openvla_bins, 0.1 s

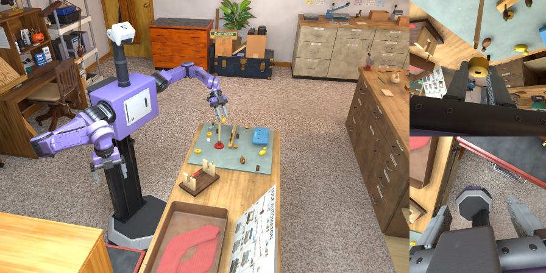R -366 161 1193, 1 83 56, -91 23 -33, 94. L 105 -112 1772, 27 96 0, 90 -26 36, 31. Base. Camera 1130, -1 -83 -56

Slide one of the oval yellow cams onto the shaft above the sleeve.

128 128 128 128 128 128 255 125 128 130 128 127 128 56 128 128 128
